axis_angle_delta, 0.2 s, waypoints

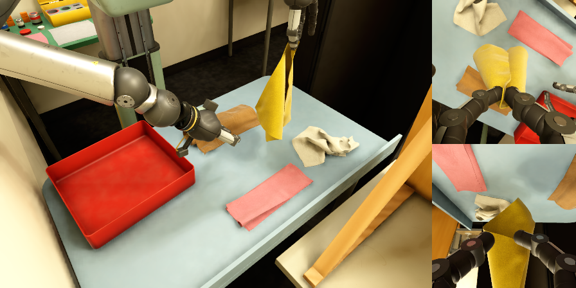R 549 -14 186, 7 73 -68, -100 1 -9, 20, tips 0 -19 145, 23 102 129, 0 18 147, -23 103 129. L 556 170 390, 7 0 -100, 47 -88 3, 0, tips 0 8 146, 23 -77 145, 0 -7 148, -23 -78 145. Base. Camera 984 -375 714, -58 41 -70, 60 80 -2

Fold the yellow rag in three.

right position: 0.0 0.2 -0.5; rotation: 0.64 0.54 -0.54 4.3; gripper: 2.1; thumb: 0.0 0.0 0.0; index: 0.0 0.0 0.0; middle: 0.0 0.1 0.0; ring: 0.0 0.0 0.0
left position: 0.0 0.0 0.1; rotation: -0.06 0.03 -1.00 1.9; thumb: 0.0 -1.3 -0.6; index: 0.0 0.0 0.0; middle: 0.0 1.9 -1.0; ring: 0.0 -0.1 0.0
base: 0.1 0.0 0.0
